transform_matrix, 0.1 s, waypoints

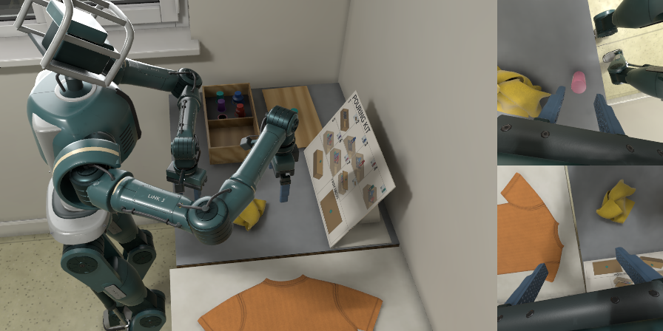R 501 -209 319, 0 0 -100, 0 100 0, 110. L 277 -23 93, 0 0 -100, -84 54 0, 48. Base. Camera 206 -1177 1421, 15 68 -72, 98 -20 1
right matrix: -1.000 0.001 0.000 0.501 0.001 1.000 0.000 -0.209 0.000 0.000 -1.000 0.319; gripper: 0.110
left matrix: -0.538 -0.843 -0.002 0.277 -0.843 0.538 0.004 -0.023 -0.002 0.004 -1.000 0.093; gripper: 0.048
base: 0.000 0.000 0.000

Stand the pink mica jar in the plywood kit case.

left matrix: -0.540 -0.842 -0.001 0.276 -0.842 0.540 0.003 -0.027 -0.002 0.002 -1.000 0.089
